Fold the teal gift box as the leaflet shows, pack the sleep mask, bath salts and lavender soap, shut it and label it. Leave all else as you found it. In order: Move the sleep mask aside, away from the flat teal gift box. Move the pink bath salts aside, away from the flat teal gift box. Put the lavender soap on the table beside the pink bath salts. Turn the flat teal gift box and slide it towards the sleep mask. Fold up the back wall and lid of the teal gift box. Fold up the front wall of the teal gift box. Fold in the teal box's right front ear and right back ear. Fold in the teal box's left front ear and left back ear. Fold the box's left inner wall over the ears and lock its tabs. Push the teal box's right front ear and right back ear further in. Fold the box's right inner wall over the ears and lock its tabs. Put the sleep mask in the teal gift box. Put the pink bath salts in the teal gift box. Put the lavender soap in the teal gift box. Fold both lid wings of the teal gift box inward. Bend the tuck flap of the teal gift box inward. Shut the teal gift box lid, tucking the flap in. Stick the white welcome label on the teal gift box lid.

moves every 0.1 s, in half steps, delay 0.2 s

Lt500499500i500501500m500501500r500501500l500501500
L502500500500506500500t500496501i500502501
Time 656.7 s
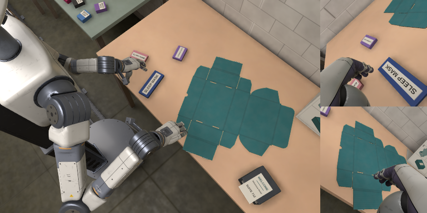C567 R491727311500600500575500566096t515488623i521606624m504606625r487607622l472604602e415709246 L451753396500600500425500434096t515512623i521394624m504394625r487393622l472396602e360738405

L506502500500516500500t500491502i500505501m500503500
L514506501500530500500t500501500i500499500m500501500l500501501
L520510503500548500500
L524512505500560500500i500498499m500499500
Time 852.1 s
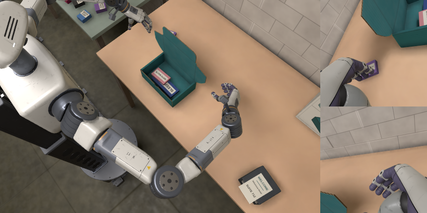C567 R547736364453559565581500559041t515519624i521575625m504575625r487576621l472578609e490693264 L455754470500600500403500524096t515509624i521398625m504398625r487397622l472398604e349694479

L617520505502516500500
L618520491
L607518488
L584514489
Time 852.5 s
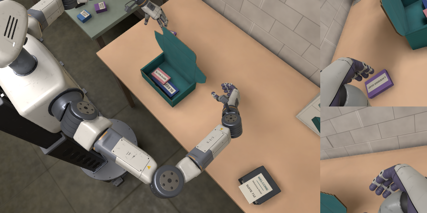C567 R547736364453559565581500559041t515519624i521575625m504575625r487576621l472578609e490693264 L476757475500600499409500542096t515509624i521398625m504398625r487397622l472398604e373698474

L554508493
L524504499
hold
L500500502
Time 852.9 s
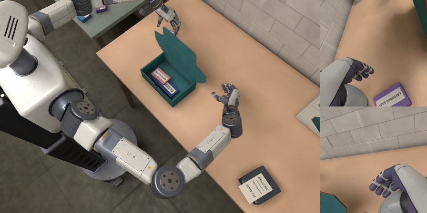C567 R547736364453559565581500559041t515519624i521575625m504575625r487576621l472578609e490693264 L491760472500600500409500542096t515509624i521398625m504398625r487397622l472398604e393700464

hold
Lt500498500i500502500m500502500r500501500l500502501
L500508500t500495500i500506500m500505500r500504500l500504502
L498520500500502500500
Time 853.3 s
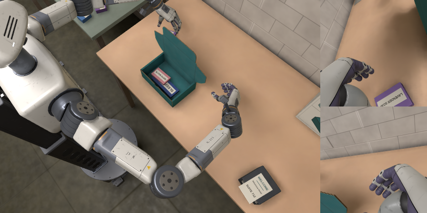C567 R547736364453559565581500559041t515519624i521575625m504575625r487576621l472578609e490693264 L491759473500600500409500541096t515509624i521398625m504398625r487397622l472398604e393700464

L498540498i500505500m500505500r500504500
L500558498i500505500m500505500r500504500l500501501
L500566498i500506500m500505500r500504500e517526479
L502564498500502500500t500499499i500505500m500505500r500504500l500503501e519522475
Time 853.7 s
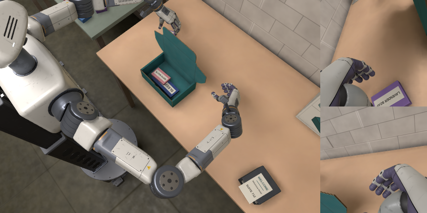C567 R547736364453559565581500559041t515519624i521575625m504575625r487576621l472578609e490693264 L491765473500600500409500542083t515503626i521405625m504404625r488402622l472402606e394701463

L500552500t500495500i500505500m500505500r500504500l500505502
L500538498t500494500i500505500m500505500r500504500l500505502
L500520500t500495500i500505500m500505500r500504500l500506501
L500512500t500495500i500505500m500505500r500504500
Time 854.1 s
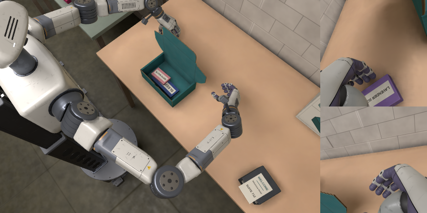C567 R547736364453559565581500559041t515519624i521575625m504575625r487576621l472578609e490693264 L491776472500600500410500543074t515500624i521412625m504410625r488407622l473409609e397706458

Lt500495500i500505500m500505500r500504500l500503500
Lt500495500i500505500m500505500r500505500l499499499
Lt500495500i500505500m500505500r500505500l499497498
Lt500495500i500505500m500505500r500505500l499496498
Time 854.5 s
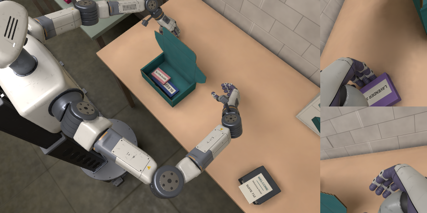C567 R547736364453559565581500559041t515519624i521575625m504575625r487576621l472578609e490693264 L491778472500600500410500543061t515494624i521418625m504417625r488412622l473417611e398708456

Lt500495500i500505500m500505500r500505500l499492498
Lt499500500i501500500m500505500r500505500
Lt500497500i500501500m500501500r500509500
Lt501490499i500504499m500501499
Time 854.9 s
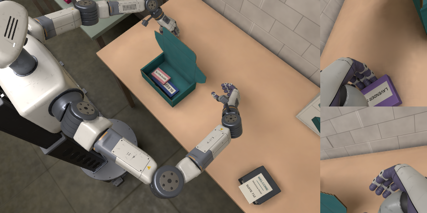C567 R547736364453559565581500559041t515519624i521575625m504575625r487576621l472578609e490693264 L491778472500600500410500543053t515490624i521423625m504422626r488419622l473414610e398708456

Lt501482498i499508499m500502499
Lt501480498i500508499m500504499r500502499
Lt500481498i500510499m500505499r500503499
Lm500506499
